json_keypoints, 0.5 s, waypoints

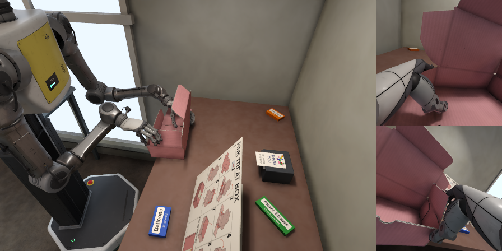R 441 -61 873, 50 -28 -82, 67 -46 57, 78, tips 11 4 134, 24 98 135, 7 97 135, -11 98 131. L 585 122 806, 8 -78 -62, -98 5 -18, 69, tips 13 -15 134, 24 -102 135, 7 -99 135, -12 -95 131. Base. Camera 553 -761 1551, 5 76 -65, 100 -8 -1
{"right": {"points": [380.8, -27.4, 971.0, 407.9, -38.7, 844.7, 474.0, -84.1, 901.0], "thumb": [10.9, 3.5, 133.8], "index": [24.4, 98.1, 135.1], "middle": [6.7, 97.3, 135.2], "ring": [-11.2, 97.9, 131.1]}, "left": {"points": [575.6, 215.3, 881.2, 541.1, 123.9, 798.3, 629.0, 119.8, 814.5], "thumb": [12.7, -14.5, 133.9], "index": [24.2, -101.6, 135.1], "middle": [6.7, -98.7, 135.1], "ring": [-11.7, -95.2, 131.2]}, "base": [0.0, 0.0, 0.000]}

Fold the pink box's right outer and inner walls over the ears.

{"right": {"points": [388.5, -39.5, 972.5, 412.1, -46.5, 845.7, 490.6, -64.7, 897.4], "thumb": [10.9, 5.5, 133.8], "index": [25.1, 97.4, 135.0], "middle": [6.7, 97.5, 135.2], "ring": [-11.2, 98.1, 131.1]}, "left": {"points": [572.8, 212.8, 870.0, 534.8, 122.9, 784.1, 632.5, 117.6, 804.7], "thumb": [10.8, -3.6, 134.0], "index": [24.7, -100.0, 135.5], "middle": [6.6, -98.1, 135.2], "ring": [-11.8, -95.0, 131.2]}, "base": [0.1, -0.2, 0.000]}
